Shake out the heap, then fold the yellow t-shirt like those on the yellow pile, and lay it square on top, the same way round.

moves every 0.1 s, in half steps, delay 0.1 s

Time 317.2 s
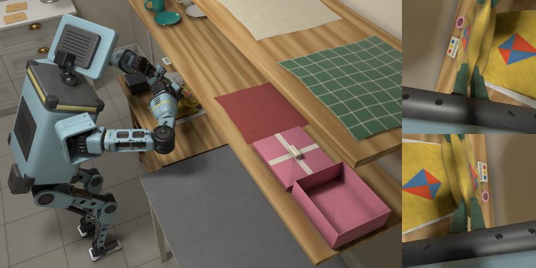C545 R470824647537570561562433540007e458791537 L456824672571570508438567460007e353801708

R480520488498500502500 L481520490
R481520490499500504500 L481520490498500502500
R483518490499500504500 L481518490499500504500
R483520490496500502500 L482518488499500504500
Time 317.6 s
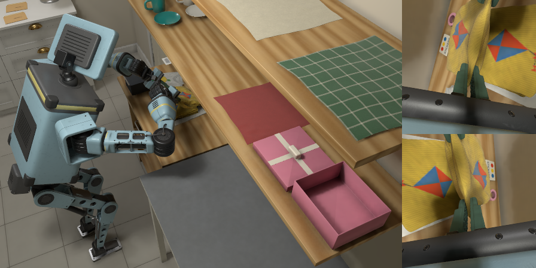C545 R466828645536571560563434540007e458793536 L452828669569572508437566459007e352804709

R485518490496500502500 L482518488499500504500
R483518490 L482518488
R482520488499500504500 L483518490496500502500
R482520488 L483520490496500502500
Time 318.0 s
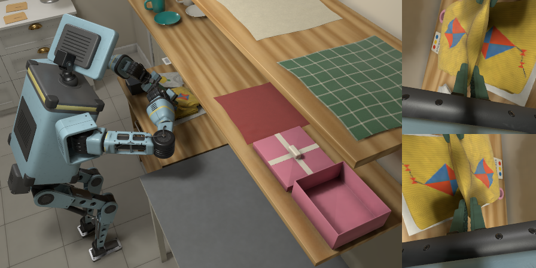C545 R462833643534573559565436542007e457795535 L448833666567574507435563458007e350806709

R485518490498498502500 L485518490499500504500
R485518490498500502500 L485518490
R483518490499500504500 L482518488498500502500
R483518490497500504500 L483518490496500502500
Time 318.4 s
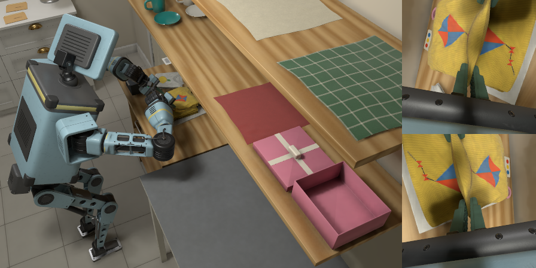C545 R458837640533575558566438542007e457797533 L444837664565575506433561457007e349808709

R485516490 L485516492
R483516490498500502500 L485516490499500504500
R483516490498500502500 L482516488
R487514490498500502500e499500494 L485514490498500502500
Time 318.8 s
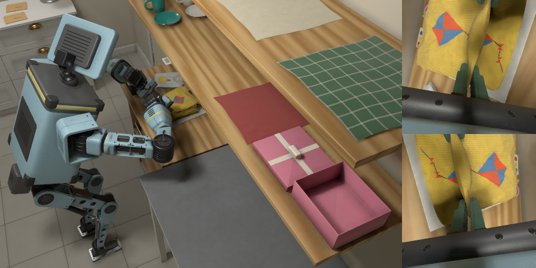C545 R455840638531576557567440543007e457799532 L441840662565576505433560456007e348810709

R487514492e500500496 L487514492498498502500
R489510493 L489510493
R487512492498498502500 L487512492498500502500
R487510492 L487512492
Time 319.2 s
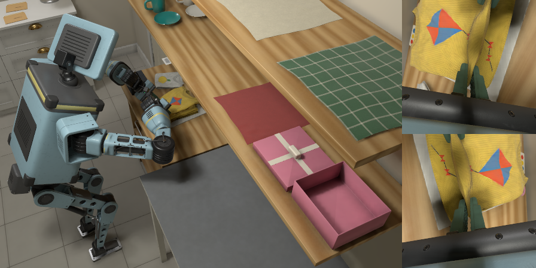C545 R452844636530577556568441543007e457800531 L438843660563578504432558456007e347812709

R487512494498500502500 L487512492
R491510495
R498508498
hold
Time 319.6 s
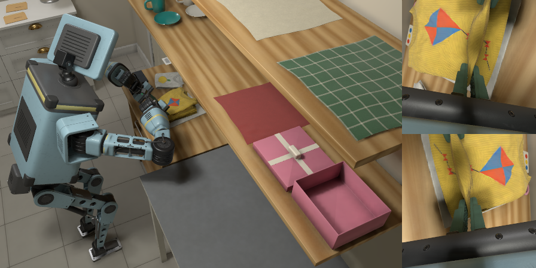C545 R450845635530577556569442544007e456800530 L436844658563578504432558456007e346813709

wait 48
R500500500 L500500502
R500494500 L500496502
R500490500 L500492502500500502500
R498488500498500502500 L500490502
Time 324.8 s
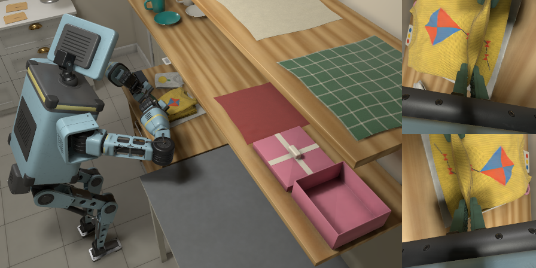C545 R450844634529578556569442544007e456800530 L436844658563578504431558455007e346813709

R496492497 L496494499498500502500
R491496495498498502500 L491498495
R489500493 L489500493498500502500
R489500493498500502500 L489500493499500504500
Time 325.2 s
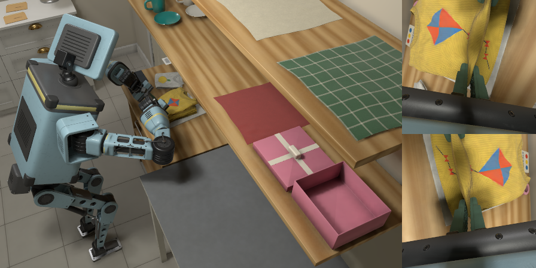C545 R449843634528578555569444545007e457799530 L435843658562579503431557455007e346812710

R493500495
L498500498
hold
hold
L500500500
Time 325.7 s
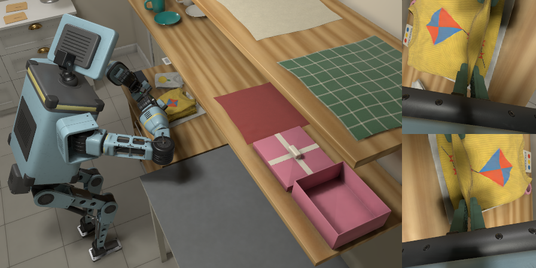C545 R447843633527579555570444545007e457799530 L433843657561580503430555455007e346812710

hold
R500500500500500500517 L500500500500500500517
hold
hold
hold
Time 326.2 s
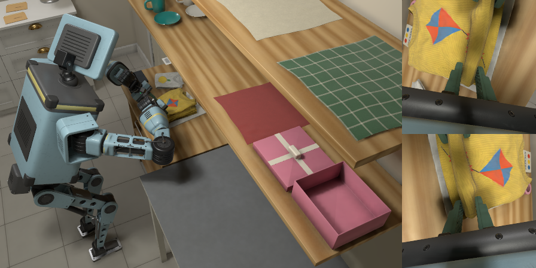C545 R447843633528579555570444545024e457799530 L433843657561579503430555455024e346812710

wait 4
R497494494 L494494501
R495486491500500500503 L490486499500500498503
R495482489 L488482499
R495484489 L486482500e495484509
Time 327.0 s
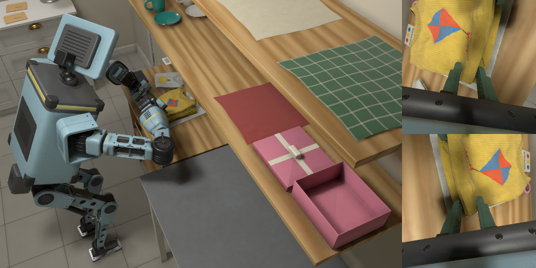C545 R446841632527579555570444545027e457798529 L432841657561579503430556455027e345811710

R495484489 L488482499
R495484489500500500503 L488482499500500500503
R495482489 L488484499
R495480489 L488480499
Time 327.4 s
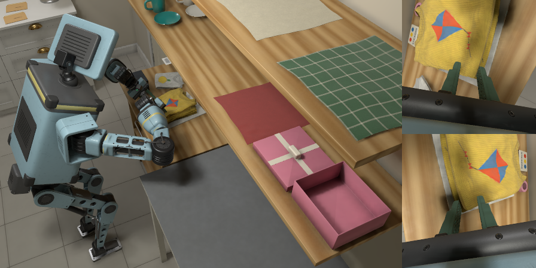C545 R445838629527579555570444545030e457797527 L429838657561579503430556455030e344808712

R495468491 L488468499
R495454491e502470498 L488454499
R495446491e502464498 L488446499
R495450491e501468496 L490450499
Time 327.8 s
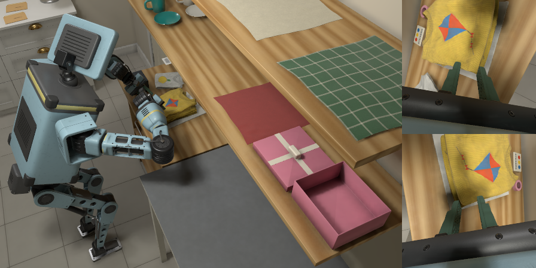C545 R444829627528579555570444545030e457793525 L426829657561579503430556455030e344805713

R497470494 L494470499
hold
L502498500
hold
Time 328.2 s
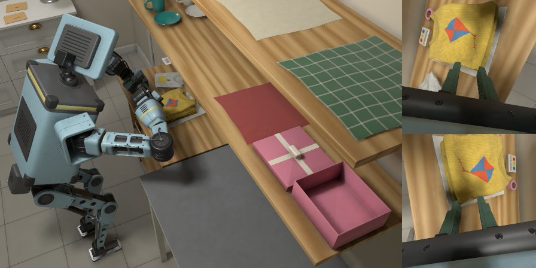C545 R444824626528579555570444545030e457788525 L425824657561579503430556455030e345801713

L500500500
hold
hold
L500502500
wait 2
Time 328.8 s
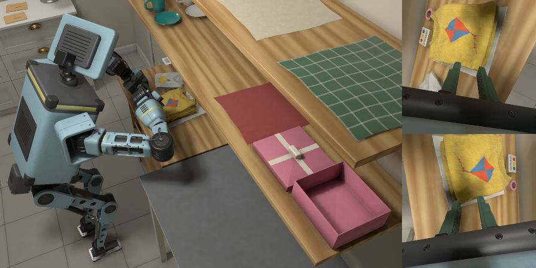C545 R444824626528579555570444545030e457789525 L425824657561579503430556455030e345801713

hold
R497480490498500500515 L488480501500500500515
R496460480498500502530 L478460501498500502530
R493450475498500502500 L474450499499500504500
R493452475497500504522 L474452501499500504522
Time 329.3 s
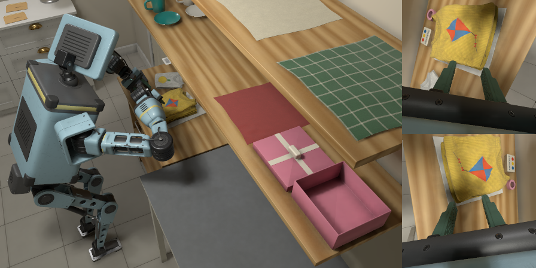C545 R443820624527580554570445545053e457786523 L423820657561579502430555454053e344799714

R495452476497500504500 L474454503499500504500
R495452476497500504516 L474454503499500504516
R493452477 L474452501499500504500
R493456477498500502500 L474456499497500504500
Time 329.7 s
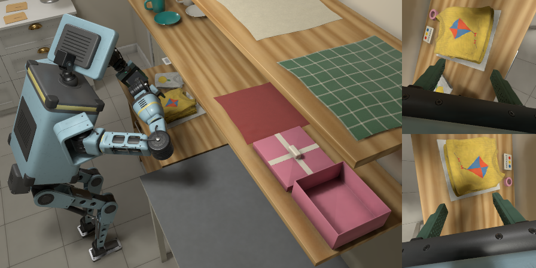C545 R442809619525582552572448547089e457781520 L418809657559581501429552454089e344793715

R496474484498500502500 L484474500
hold
hold
L502500500
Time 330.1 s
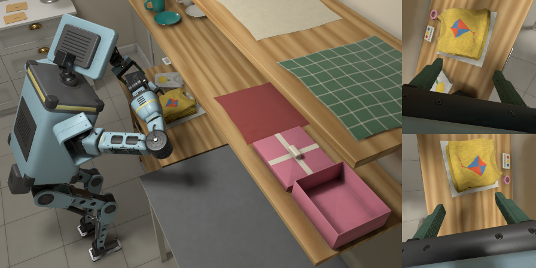C545 R441803615524582552572450547090e456778518 L414803657557582500428550453090e343790716

hold
hold
hold
L502498500
hold
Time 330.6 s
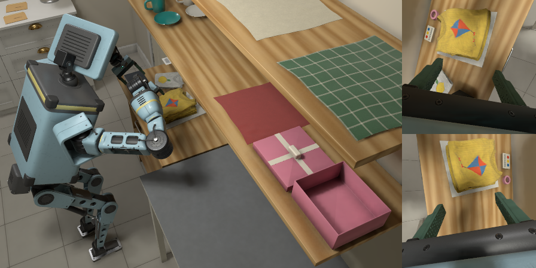C545 R441803615524582552572450547090e456778518 L414803657557582500428550453090e343790716

L500500500
hold
hold
hold
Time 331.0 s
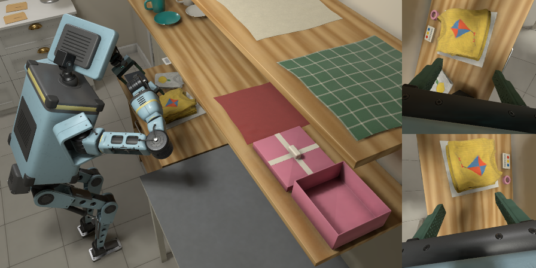C545 R441803615524582552572450547090e456778518 L414803657557582500428550453090e344790716

hold
hold
hold
hold
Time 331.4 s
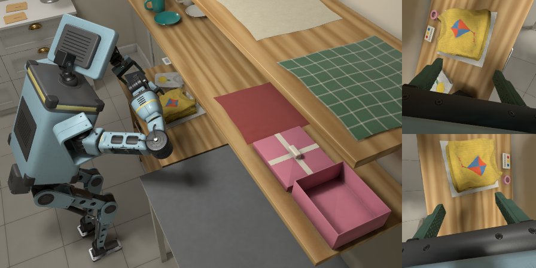C545 R441803615524582552572450547090e456778518 L414803657557582500428550453090e344790716

done
